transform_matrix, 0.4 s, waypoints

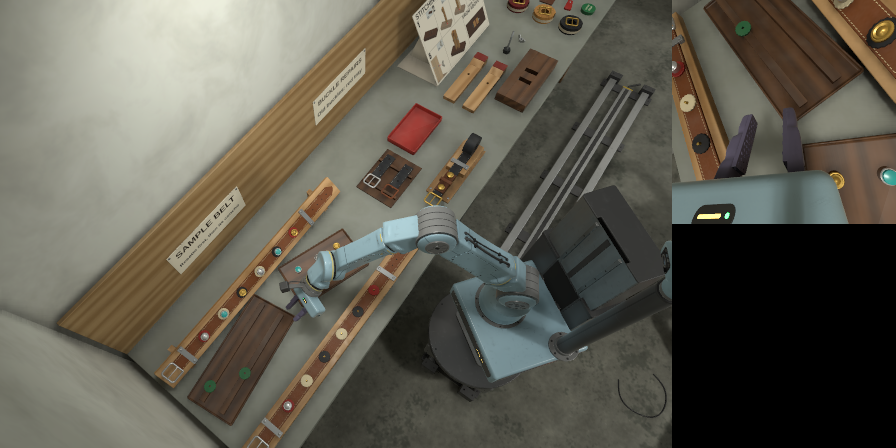R 713 -143 92, 74 22 -63, 29 -96 0, 32. Base. Camera 639 283 1419, -9 -44 -89, -96 29 -5
matrix: 0.604 0.286 0.744 0.713 0.178 -0.958 0.224 -0.143 0.777 -0.003 -0.630 0.092; gripper: 0.032
base: 0.000 0.000 0.000

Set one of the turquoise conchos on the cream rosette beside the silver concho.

matrix: 0.625 0.106 0.773 0.668 0.064 -0.994 0.084 -0.280 0.778 -0.003 -0.629 0.077
